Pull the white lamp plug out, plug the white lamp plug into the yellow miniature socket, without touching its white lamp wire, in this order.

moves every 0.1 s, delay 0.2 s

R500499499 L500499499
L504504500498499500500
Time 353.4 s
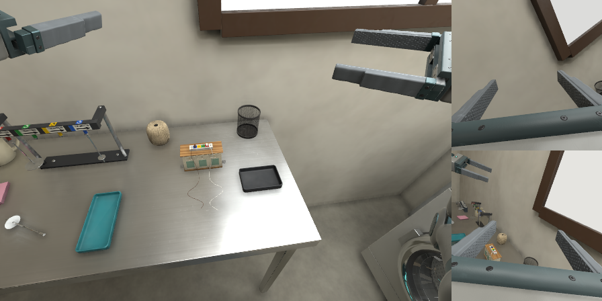C546 R555537350416507554553486584128e631612295 L431518357528507596589536472128e340547263

L511511501494497499497
L520520504489494498500
L527528506485492497500
L533535507482491497500
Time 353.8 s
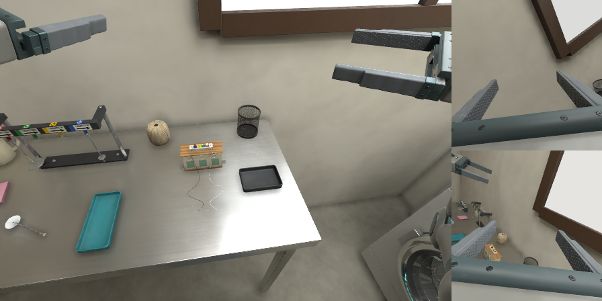C546 R555537350416507554553486584128e631612295 L434522358525513596590533472125e343546270

L535539506481490497495
L536541506481490497500
L536542505481490497500
L535542505481490497500
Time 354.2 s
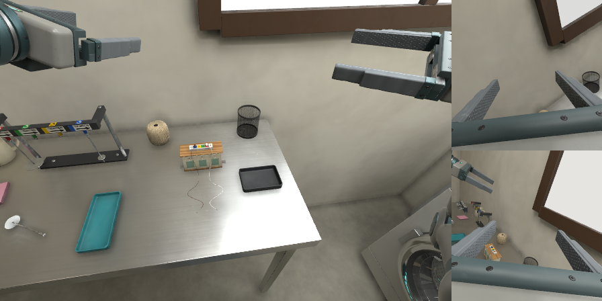C546 R555537350416507554553487584128e631612295 L446536360515534593594523476120e357541291

L534543504481491496496
L533544504481491496500e544494536
L532545503481491496497e540489529
L531545503482490497500e538485525
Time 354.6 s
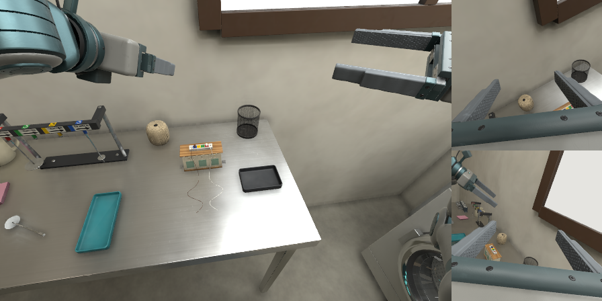C546 R555537350416507554553487584128e630612295 L459552363507554584598514483116e373539308

L530546502482491497500e536486521
L529547502481491497500e536496521
L528547501481491496496
L527548501481491496500
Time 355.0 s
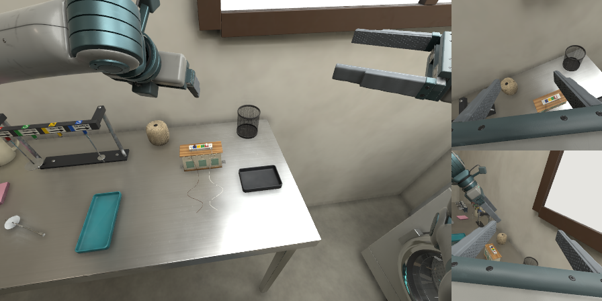C546 R555537350416507554553487584128e630612295 L470569364499572569599507493113e387534317

L525549500482491496500e531516517
L523547499482491496500e527508513
L519542498482491496497e524511511
L515535498484492496500
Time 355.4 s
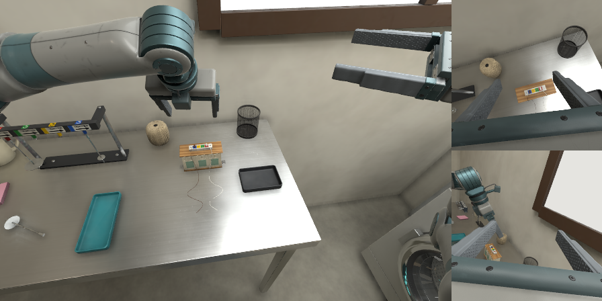C546 R555537350416507554553487584128e630612295 L480587365496587550600502504109e399539323

L511528498487493497500
L507518498491496498500
L503508498496498499500
hold
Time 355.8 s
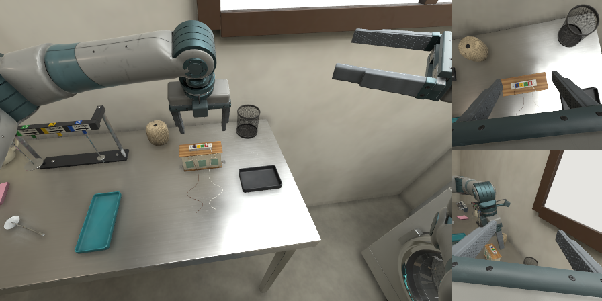C546 R555537350416507554553487584128e630612295 L484598365495594533599500513106e405544326

hold
R499499498 L499499499
hold
L499499499
hold
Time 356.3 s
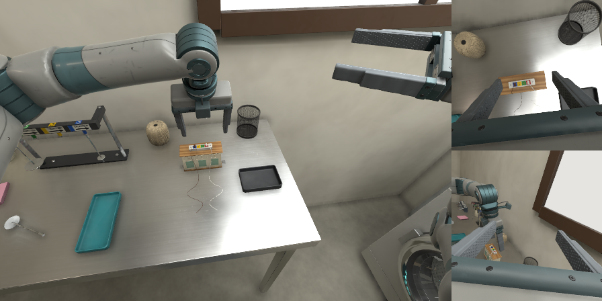C546 R555537350416507554553487584128e630612295 L485599364496594532599500513106e405545326

L499498498
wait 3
L499507501500500500460
L499516502500499500460
L499522502500499500460
L499522501500499500460
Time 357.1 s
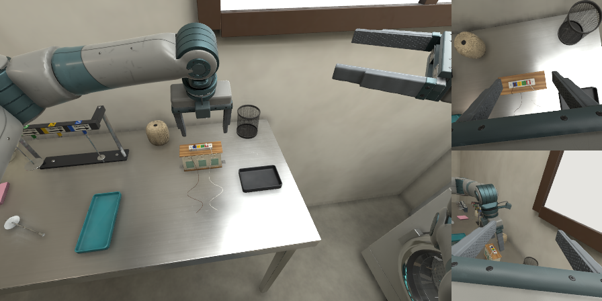C546 R555537350416507554553487584128e630612295 L485600365495594532599500513079e405546326

L499517500500500500460
L499512499
L499507499
L499505499
